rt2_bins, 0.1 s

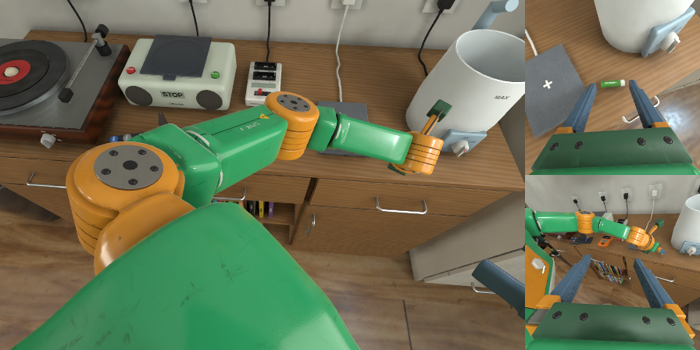R 304 -62 291, 19 89 -43, 89 -34 -32, 80. L 553 113 37, 62 19 -77, 31 -95 1, 60. Camera 96 49 543, 32 37 -87, 76 -65 0

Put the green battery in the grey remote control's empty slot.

0 128 128 128 128 128 128 0 131 129 124 128 128 127 64
